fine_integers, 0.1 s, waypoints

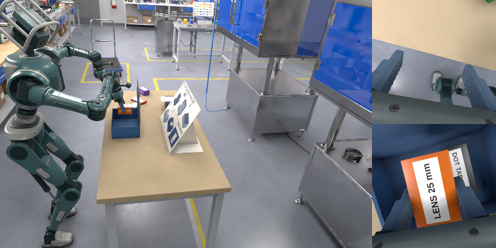R 482 -28 954, 34 -5 -94, -11 -99 1, 51. L 381 291 975, 27 0 -96, -1 -100 0, 80. Base. Camera 409 -1531 1686, 26 84 -48, 96 -26 7
48182,-2770,95422,30604,-1638,5470,5150,38124,29085,97527,-31121,151,-4206,8000,0,0,0

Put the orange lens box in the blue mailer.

48619,-97,95162,30714,-1174,5519,4160,38128,29118,97549,-31133,152,-4212,8000,-8,-47,1
